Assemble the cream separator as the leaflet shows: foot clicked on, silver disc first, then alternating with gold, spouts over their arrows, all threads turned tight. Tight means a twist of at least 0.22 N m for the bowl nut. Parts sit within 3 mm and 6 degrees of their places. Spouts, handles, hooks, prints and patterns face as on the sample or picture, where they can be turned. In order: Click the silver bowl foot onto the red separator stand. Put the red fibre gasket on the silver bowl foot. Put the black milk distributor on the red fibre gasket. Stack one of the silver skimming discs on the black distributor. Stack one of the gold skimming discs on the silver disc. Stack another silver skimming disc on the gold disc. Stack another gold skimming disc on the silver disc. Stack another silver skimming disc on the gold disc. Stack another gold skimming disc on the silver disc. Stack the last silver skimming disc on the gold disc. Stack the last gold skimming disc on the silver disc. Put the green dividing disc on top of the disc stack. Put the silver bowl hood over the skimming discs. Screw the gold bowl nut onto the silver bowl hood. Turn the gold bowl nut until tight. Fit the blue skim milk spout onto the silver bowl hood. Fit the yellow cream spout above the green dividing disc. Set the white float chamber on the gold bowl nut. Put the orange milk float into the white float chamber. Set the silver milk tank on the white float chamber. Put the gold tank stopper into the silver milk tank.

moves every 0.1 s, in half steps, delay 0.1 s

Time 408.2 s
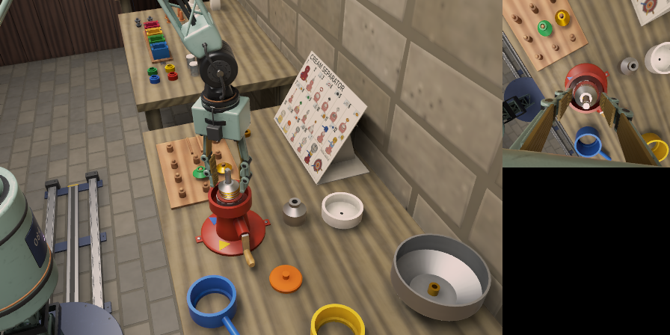C539 R473698484500600500595500468072e419510473

hold
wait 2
R500486500
R500470504
R494456529500504500500
R491456556500508500500
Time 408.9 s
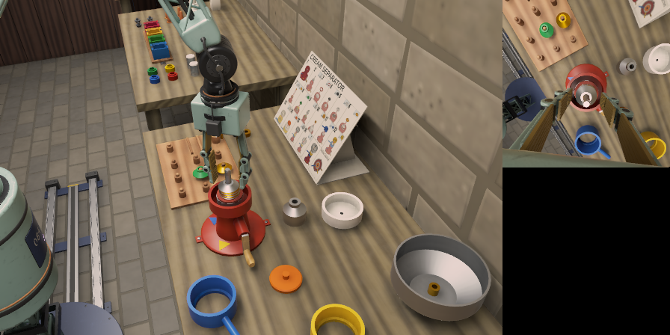C539 R473693486500600501594500467072e414506474

R488484584499512502500
R486516599499514502500
R487542606500516500500
R483548602502514501500
R486554599503514499500
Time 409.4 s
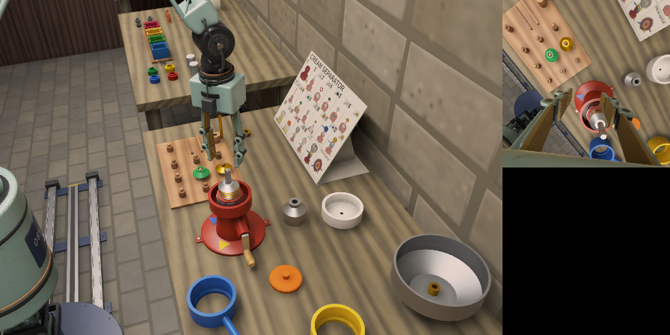C539 R469696512500600498589499455072e414510491

R486560599504514500500
R485560598504514500500
R485562594504514500500
R486566592504514500500
R486568587503512499500
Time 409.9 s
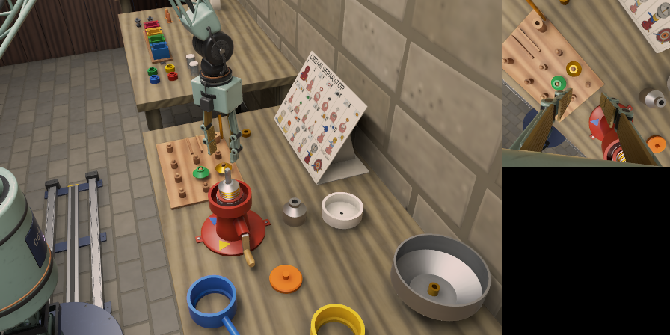C539 R466713537500600498582499443072e420523512

R489572580503512499500
R489570569504510500500
R493556544505506498500
R496540520
R499520506
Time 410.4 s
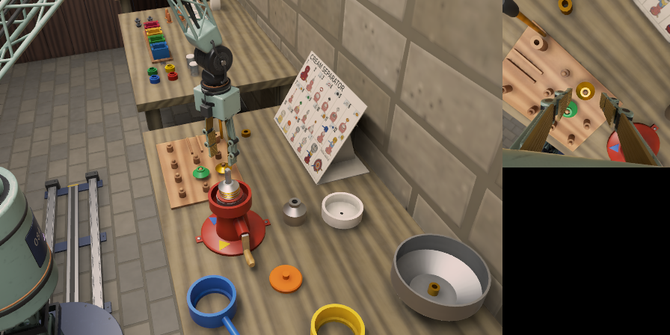C539 R463728552500600499578499438072e424536526

hold
hold
hold
R500514500
R500524500
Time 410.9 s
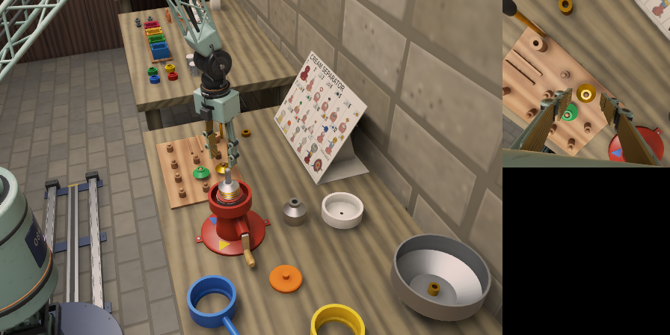C539 R463730552500600500578500438072e425537526

R500532500
R500530500
R500524500
R500514500
hold
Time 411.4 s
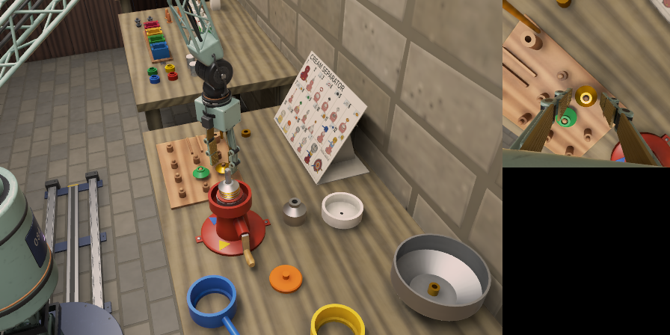C539 R463737552500600500578500438072e428542528

R500502500
hold
R500500500500500500480
R500500500
hold
R500502500
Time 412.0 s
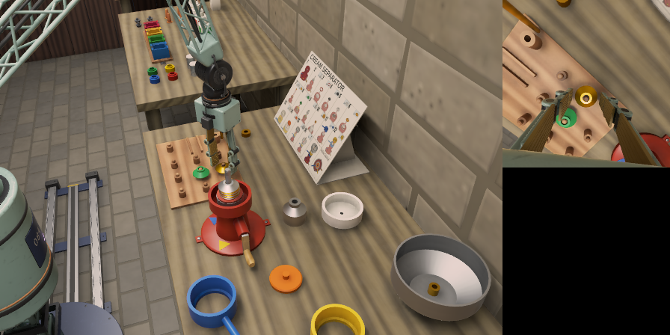C539 R464737552500600500578500438057e428542528

hold
hold
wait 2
R500488500
R500472500
R498444499
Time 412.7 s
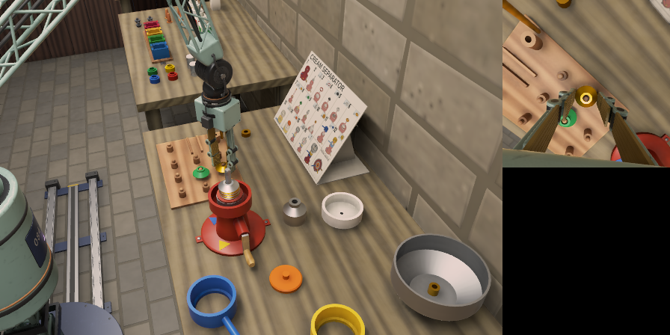C539 R464734552500600500578500438056e427540527

R500422496
R501404489
R503400481
R506400471
R508404459
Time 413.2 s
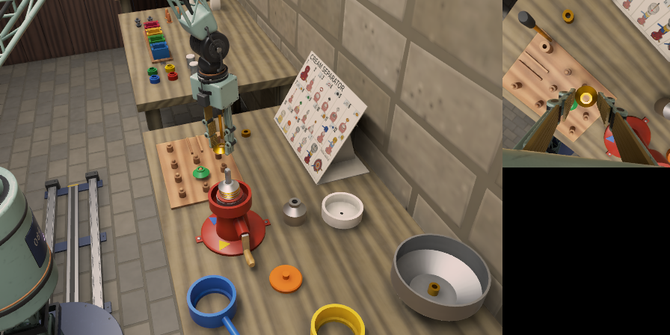C539 R464710548501600501578500438056e415522517

R508410446
R509418435
R513428423
R515438415
R514450408
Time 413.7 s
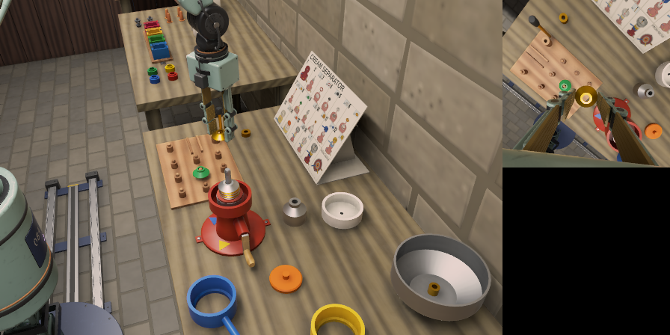C539 R467689530501600501578500438056e406507499

R515458404
R517468398
R518474397
R517480394
R515486395
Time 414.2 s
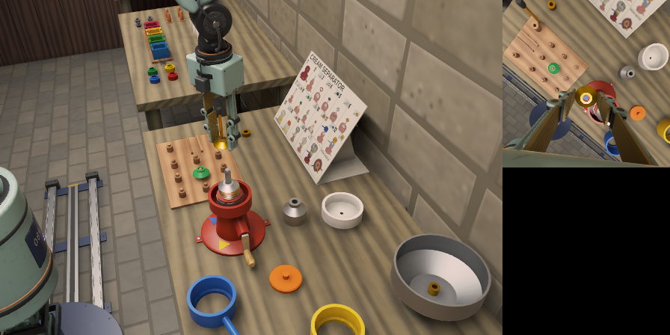C539 R471680504500600502578501438056e404500481

R514494401
R514502413
R510508438
R505514464
R503512486
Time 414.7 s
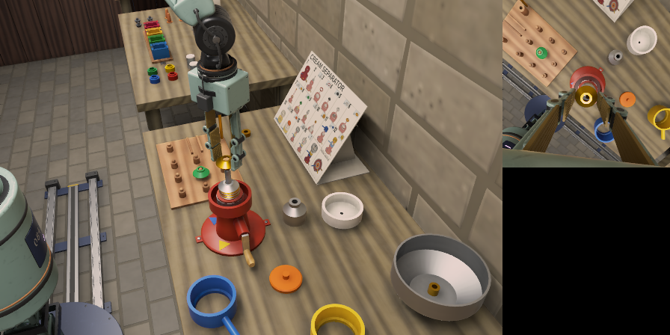C539 R473680485500600501578501438056e406500470

hold
R500502500
hold
R500502500
R500510500
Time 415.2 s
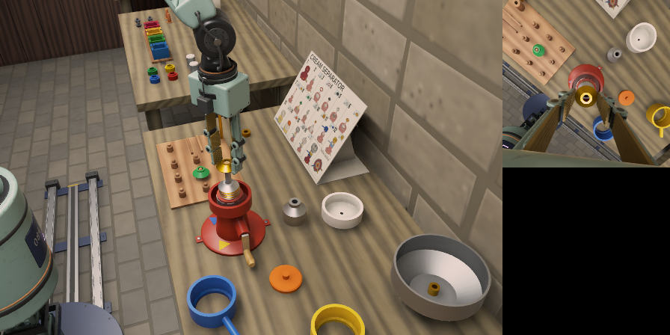C539 R473681484500600500578500438056e406500471

R500520500
R500528500
R500534500
R500542500
R500548500
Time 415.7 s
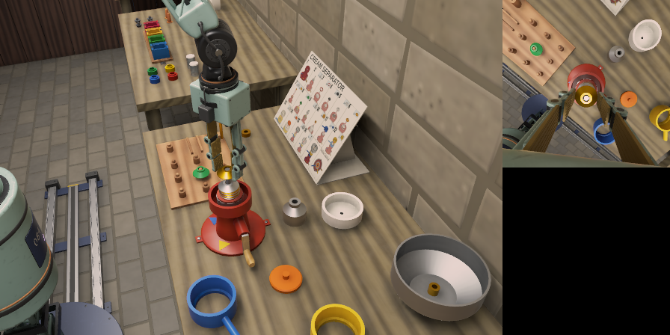C539 R473689484500600500578500438056e412505472

R500542500
R500530500
R500520500
R500512500500500500516
hold
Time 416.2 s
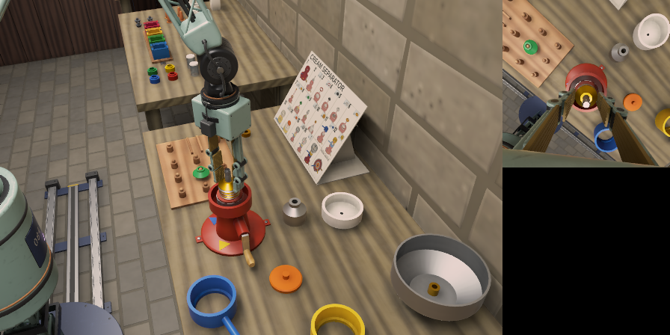C539 R473697484500600500578500438056e418509473

R500502500
hold
hold
hold
R500488500
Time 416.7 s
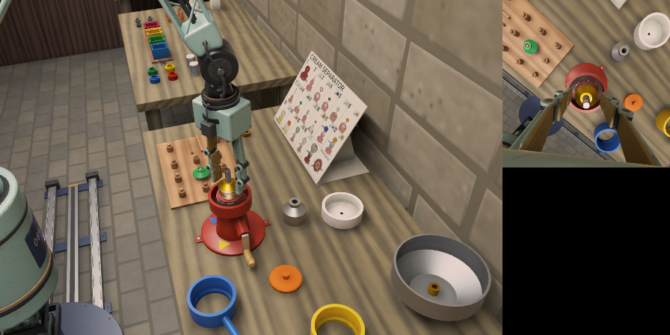C539 R473697484500600500578500438072e418509473

R500472500
R498444504
R495424513
R483422536
R472438558
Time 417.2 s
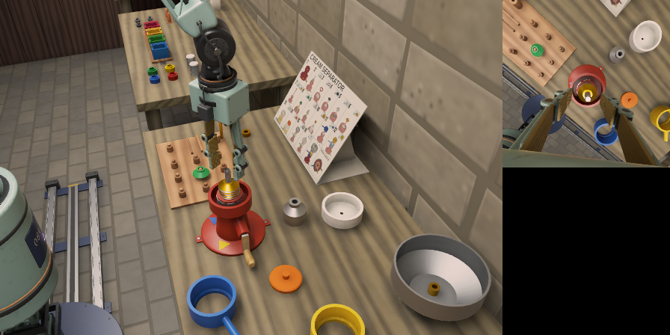C539 R472682488500600500578500438072e406501473

R463476578
R460510590
R459538591
R460550585502500501500
R462556582
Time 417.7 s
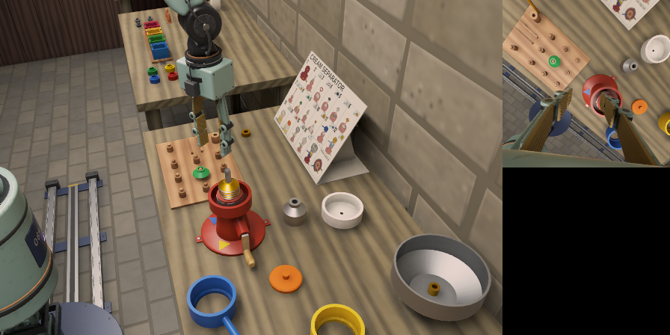C539 R462685510501600498578499437072e402501487

R463562580
R463564578
R464568576
R465570574
R466574573
